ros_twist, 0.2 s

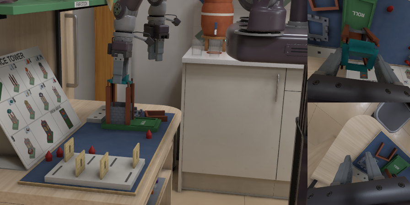R 420 -238 208, 1 0 -100, -76 65 -1, 32. L 490 21 169, 5 13 -99, -5 99 12, 73. Base. Camera 112 1452 467, 18 -95 -25, -98 -19 2

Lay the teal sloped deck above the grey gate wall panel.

right_twist: {linear: {x: 0.000, y: 0.000, z: 0.000}, angular: {x: 0.00, y: 0.00, z: 0.00}}
right_gripper: {position: 0.032}
left_twist: {linear: {x: -0.009, y: 0.004, z: -0.015}, angular: {x: 0.00, y: 0.00, z: 0.00}}
left_gripper: {position: 0.055}
cmd_vel: {linear: {x: 0.000, y: 0.000}, angular: {z: 0.00}}
